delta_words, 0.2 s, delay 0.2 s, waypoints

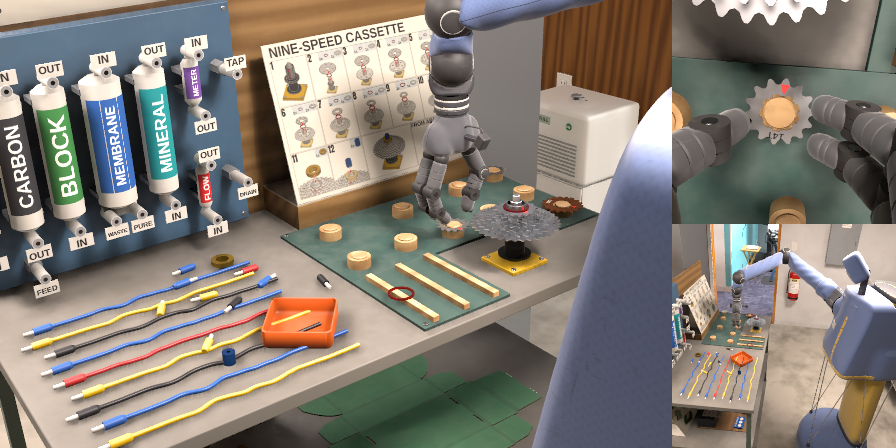R 177 638 1476, 0 100 -1, -83 0 -56, 43, tips 0 -36 176, 15 29 178, -15 29 178. Camera 1521, -2 41 91, 100 5 0

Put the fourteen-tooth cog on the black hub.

R down 16 tipaway 0 open 1t500500500i500500500m500500500
